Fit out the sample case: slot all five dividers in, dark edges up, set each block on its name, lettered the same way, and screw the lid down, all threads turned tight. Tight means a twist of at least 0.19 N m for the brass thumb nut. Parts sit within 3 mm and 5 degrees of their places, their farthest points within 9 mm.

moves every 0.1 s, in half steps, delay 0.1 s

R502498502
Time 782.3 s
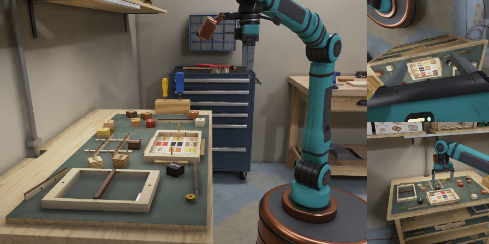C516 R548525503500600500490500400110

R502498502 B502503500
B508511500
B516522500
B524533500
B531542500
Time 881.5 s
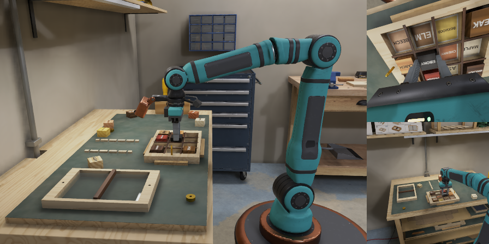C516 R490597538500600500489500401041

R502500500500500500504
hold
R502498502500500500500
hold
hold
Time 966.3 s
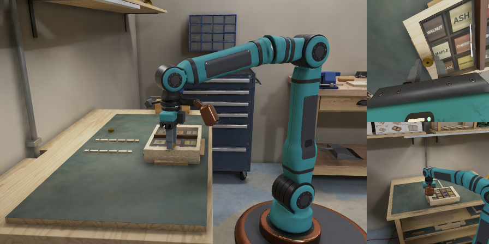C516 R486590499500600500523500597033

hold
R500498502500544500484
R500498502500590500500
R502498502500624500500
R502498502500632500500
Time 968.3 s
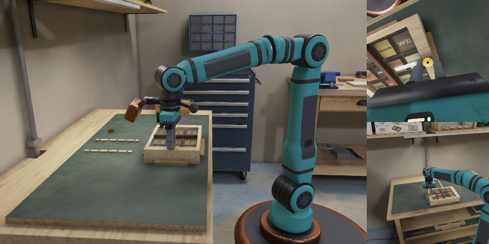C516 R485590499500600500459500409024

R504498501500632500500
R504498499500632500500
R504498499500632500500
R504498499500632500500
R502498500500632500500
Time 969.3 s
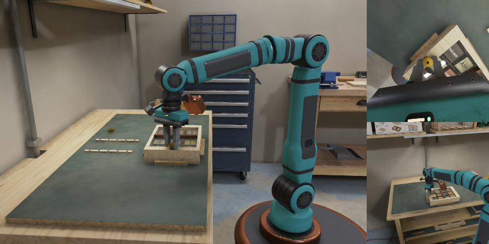C516 R486590499500600500428500569024

hold
hold
hold
R502498500500454500510
R502498500500410500508
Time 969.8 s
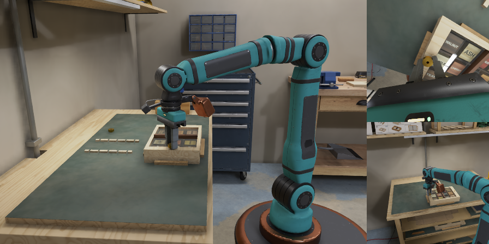C516 R486590499500600500447500585024

R502498500500376500500
R502498502500368500500
R502498502500368500500
R502498502500368500500
R502496502500368502500
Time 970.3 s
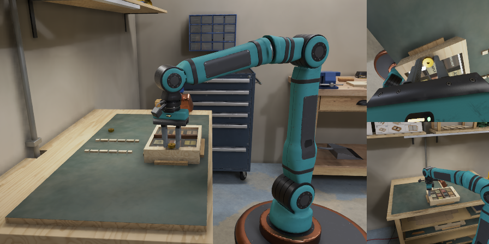C516 R486591499501600500400501509032

R502496502500368502500
R502496502498368502500
R502498502500368500500
R500498502500368500500
R502498502500368500500
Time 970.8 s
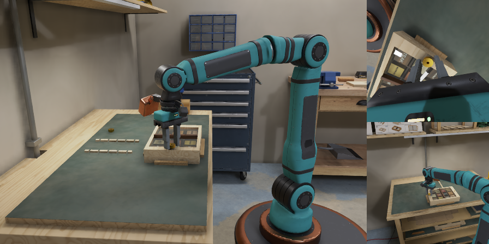C516 R486590499500600500440500420032

R502498502498370500500
R502498502498370500500
R502498502498368500500
R502498502498368500500
R502498502498368500500
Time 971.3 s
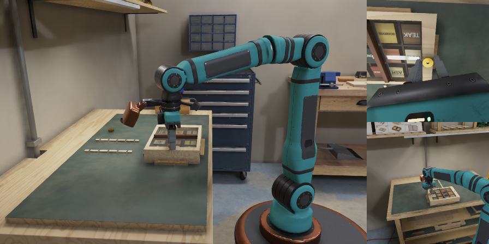C516 R486591499500600500535500406032

R502496502500368500500
R500496502500368500500
R500498500500368500500
R500498502498370500500
R502498502498370500500
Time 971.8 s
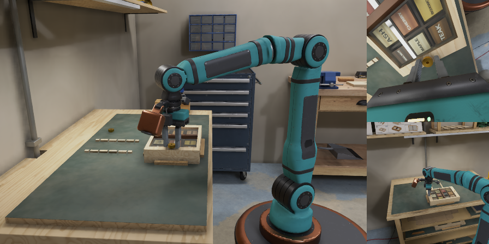C516 R485590499500600500598500480032

R502496502500368500500
R502498500500368500500
R502498500500368500500
R502498502500368498500
R502498502502370500500
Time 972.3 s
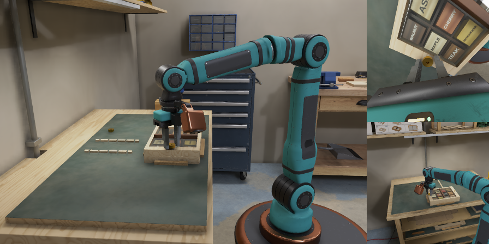C516 R486591499499600500570501572032

R502498502502400500500
R502498500500444500500
hold
hold
hold
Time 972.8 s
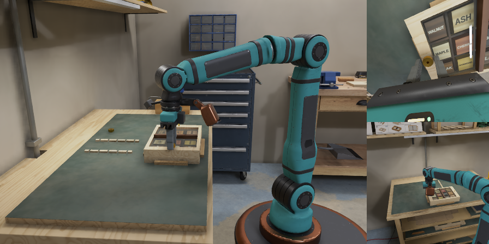C516 R486591499500600500522500598032

R502498502500546500485
R502498502500590500500
R502498502500624500500
R502498502500632500500
R502498502500632500500
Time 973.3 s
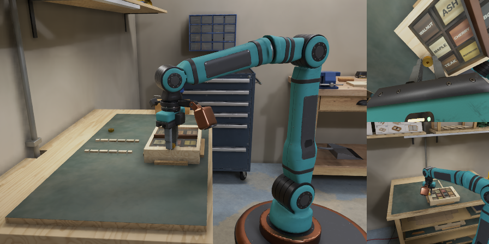C516 R486591499500600500560500580025

R502498502500632500500
R502498502500632500490
R502498502500632500500
R502498502500632500500
R502498502500632500500
